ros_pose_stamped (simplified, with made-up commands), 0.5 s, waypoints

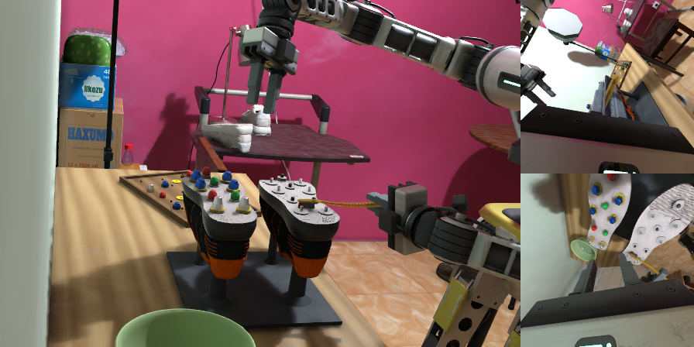R 604 -31 1136, 18 43 -88, -79 -47 -39, 40. L 400 71 989, 18 -98 -7, -17 4 -98, 8. Base. Camera 920 1096 1350, -27 -92 -28, -96 24 12
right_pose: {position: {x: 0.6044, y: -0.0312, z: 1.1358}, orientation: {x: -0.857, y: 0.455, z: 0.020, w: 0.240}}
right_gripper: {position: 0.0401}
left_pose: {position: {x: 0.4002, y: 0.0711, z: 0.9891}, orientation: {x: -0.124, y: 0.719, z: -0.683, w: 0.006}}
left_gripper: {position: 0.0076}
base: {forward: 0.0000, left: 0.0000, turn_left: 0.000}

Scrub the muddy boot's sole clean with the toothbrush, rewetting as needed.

right_pose: {position: {x: 0.6044, y: -0.0313, z: 1.1359}, orientation: {x: -0.857, y: 0.455, z: 0.020, w: 0.240}}
left_pose: {position: {x: 0.3585, y: 0.0794, z: 0.9886}, orientation: {x: -0.128, y: 0.721, z: -0.681, w: 0.003}}
left_gripper: {position: 0.0001}
base: {forward: 0.0002, left: 0.0000, turn_left: 0.000}
